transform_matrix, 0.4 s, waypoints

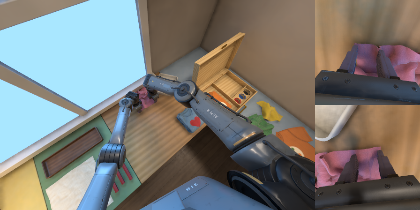R 599 -162 26, 0 0 -100, -97 -23 0, 44. L 570 -9 26, 0 0 -100, 97 23 0, 44. Base. Head -25 67. Camera 213 -24 845, 36 -17 -92, -42 -91 0
right matrix: 0.226 -0.974 -0.003 0.599 -0.974 -0.226 0.004 -0.162 -0.004 0.002 -1.000 0.026; gripper: 0.044
left matrix: -0.226 0.974 0.000 0.570 0.974 0.226 0.000 -0.009 0.000 0.000 -1.000 0.026; gripper: 0.044
base: 0.000 0.000 0.000
head: -0.429 1.162

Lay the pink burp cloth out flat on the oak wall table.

right matrix: 0.227 -0.974 -0.001 0.600 -0.974 -0.227 -0.002 -0.163 0.001 0.001 -1.000 0.017
left matrix: -0.222 0.975 -0.002 0.569 0.975 0.222 0.001 -0.008 0.002 -0.002 -1.000 0.018
